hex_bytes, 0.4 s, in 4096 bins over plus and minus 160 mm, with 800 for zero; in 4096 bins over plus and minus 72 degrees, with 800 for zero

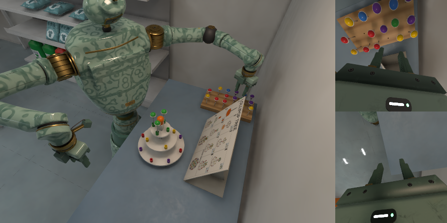R -307 610 306, 1 100 1, 93 0 -36, 45. L 420 698 782, 0 100 -2, 60 -1 -80, 41. Base. Camera 892, 1 74 67, 100 -1 0

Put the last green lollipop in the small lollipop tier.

800800800800800800962AC97D79F38057F396EA19800800800
